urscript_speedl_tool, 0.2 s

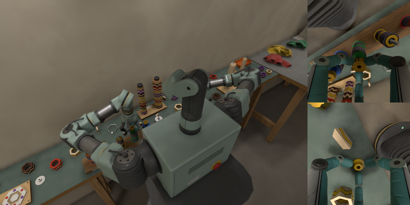R 224 919 831, 0 100 0, -49 0 -87, 29, tips 0 -23 132, 19 11 132, -20 11 132. L -178 801 620, 0 100 0, -86 0 -51, 25, tips 0 22 131, 18 -9 132, -18 -9 131. Base. Camera 924, -5 69 72, 100 7 0

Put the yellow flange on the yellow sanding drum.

speedl(in_tool([0.000, 0.000, 0.000, 0.00, 0.00, 0.00]), a=5) # right
rq_move(213) # right
set_thumb([0.000, 0.023, 0.001]) # right
set_index([-0.019, -0.013, -0.003]) # right
set_middle([0.020, -0.012, -0.003]) # right
speedl(in_tool([0.000, 0.000, 0.000, 0.00, 0.00, 0.00]), a=5) # left
rq_move(238) # left
set_thumb([0.000, 0.000, 0.000]) # left
set_index([0.000, 0.000, 0.000]) # left
set_middle([0.000, 0.000, 0.000]) # left
set_base([0.000, 0.000, 0.00])
